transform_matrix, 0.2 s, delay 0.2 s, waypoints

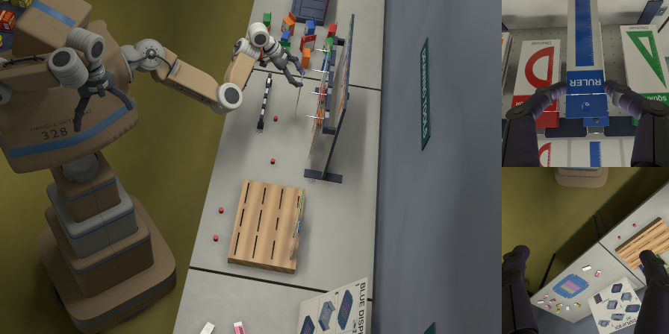R 252 49 537, 9 0 -100, 0 100 0, 126, tips 0 -74 146, 0 74 147. L 178 799 230, 48 52 -71, -73 68 -1, 41, tips 0 29 146, 0 -28 146. Base. Camera 1239 -230 1729, -45 36 -82, 54 84 7
right matrix: -0.996 0.000 0.093 0.252 0.000 1.000 -0.001 0.049 -0.093 -0.001 -0.996 0.537; gripper: 0.126; thumb: 0.000 -0.074 0.146; index: 0.000 0.074 0.147
left matrix: -0.475 -0.735 0.484 0.178 -0.522 0.678 0.518 0.799 -0.709 -0.007 -0.705 0.230; gripper: 0.041; thumb: 0.000 0.029 0.146; index: 0.000 -0.028 0.146
base: 0.000 0.000 0.000

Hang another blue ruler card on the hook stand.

right matrix: -0.997 0.000 0.082 0.253 0.000 1.000 -0.001 0.049 -0.082 -0.001 -0.997 0.537
left matrix: -0.475 -0.740 0.476 0.168 -0.522 0.672 0.525 0.808 -0.709 0.001 -0.705 0.229; gripper: 0.026; thumb: 0.000 0.019 0.144; index: 0.000 -0.014 0.143
base: 0.000 0.001 0.000
